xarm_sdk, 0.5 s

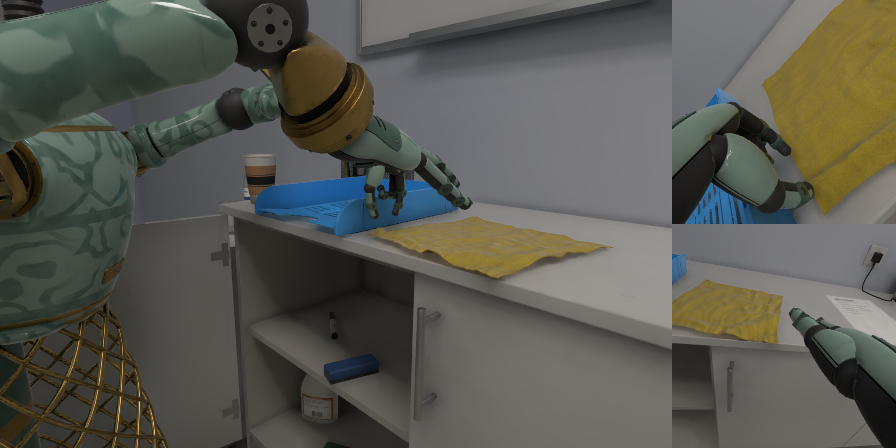R 477 -231 432, -8 54 -84, 98 20 3, 24, tips 47 87 63, 23 120 81, 4 127 88. L 540 84 375, 2 -1 -100, -84 -54 -1, 20, tips 13 -17 104, 13 -62 105, 5 -37 62. Camera 431 -611 508, 4 98 -22, 100 -4 -1
right.set_servo_cartesian([477.2, -230.9, 432.5, 177.7, -33.0, 102.8])
right.set_gripper_position(251)
right.move_thumb(46.8, 87.1, 62.9)
right.move_index(22.8, 120.2, 81.1)
right.move_middle(3.7, 126.8, 88.5)
left.set_servo_cartesian([540.0, 84.0, 374.8, -179.5, -1.1, -57.2])
left.set_gripper_position(208)
left.move_thumb(12.9, -16.9, 104.1)
left.move_index(12.8, -61.7, 105.1)
left.move_middle(5.4, -36.6, 62.3)

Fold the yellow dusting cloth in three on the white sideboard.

right.set_servo_cartesian([476.8, -229.1, 432.2, 177.7, -33.0, 102.7])
right.set_gripper_position(258)
right.move_thumb(46.8, 87.2, 62.9)
right.move_index(22.9, 120.3, 81.0)
right.move_middle(3.7, 129.6, 84.6)
left.set_servo_cartesian([538.3, 85.1, 371.5, -179.6, -0.7, -57.3])
left.move_thumb(12.9, -17.0, 103.9)
left.move_index(13.4, -61.7, 105.1)
left.move_middle(5.4, -36.6, 62.4)
